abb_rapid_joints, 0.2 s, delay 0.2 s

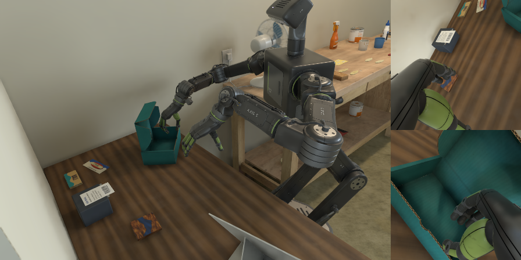R joints 59 47 -64 101 47 -67 41, 549 -197 102, -1 0 -100, 98 19 -1, 34, tips 15 22 124, 21 71 125, 4 72 125, -13 73 122, -27 74 109. L joints 86 67 -75 128 68 -76 52, 440 227 238, -1 0 -100, -98 18 1, 96, tips 16 13 123, 21 -106 124, 4 -107 125, -12 -107 122, -28 -105 102. Torso joints 409. Base. Camera 520 1039 778, -6 -87 -49, -99 12 -10
T_ROB_R: MoveAbsJ [59.0,46.8,-64.4,101.1,46.8,-67.0,40.9], vmax, fine, tool0;
T_ROB_R: g_MoveTo 34.4;
T_ROB_R: Set_thumb [15.1,22.0,124.3];
T_ROB_R: Set_index [20.9,71.4,125.4];
T_ROB_R: Set_middle [3.9,71.5,125.0];
T_ROB_R: Set_ring [-12.5,72.6,121.6];
T_ROB_R: Set_little [-27.3,74.3,109.0];
T_ROB_L: MoveAbsJ [86.4,66.9,-75.5,127.6,67.6,-76.0,51.7], vmax, fine, tool0;
T_ROB_L: g_MoveTo 96.0;
T_ROB_L: Set_thumb [15.5,12.6,122.9];
T_ROB_L: Set_index [21.3,-105.9,124.1];
T_ROB_L: Set_middle [4.5,-106.9,124.8];
T_ROB_L: Set_ring [-12.2,-106.6,122.0];
T_ROB_L: Set_little [-28.2,-104.5,102.1];
Set_torso [409.3];
Set_base [0.0,0.0,0.0];

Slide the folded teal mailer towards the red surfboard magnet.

T_ROB_R: MoveAbsJ [56.9,44.5,-63.7,108.3,35.1,-83.4,65.5], vmax, fine, tool0;
T_ROB_R: g_MoveTo 35.2;
T_ROB_R: Set_thumb [15.1,21.9,124.8];
T_ROB_R: Set_index [20.8,71.6,125.4];
T_ROB_R: Set_middle [3.9,71.5,125.1];
T_ROB_R: Set_ring [-12.5,72.8,121.9];
T_ROB_R: Set_little [-27.5,74.6,109.3];
T_ROB_L: MoveAbsJ [86.3,66.9,-75.5,127.5,67.6,-75.9,51.7], vmax, fine, tool0;
T_ROB_L: Set_thumb [15.5,12.6,123.1];
T_ROB_L: Set_index [21.6,-105.8,123.8];
T_ROB_L: Set_middle [4.5,-106.7,124.8];
T_ROB_L: Set_ring [-12.2,-106.7,121.9];
T_ROB_L: Set_little [-28.2,-104.7,102.2];
Set_base [0.1,-0.2,0.0];
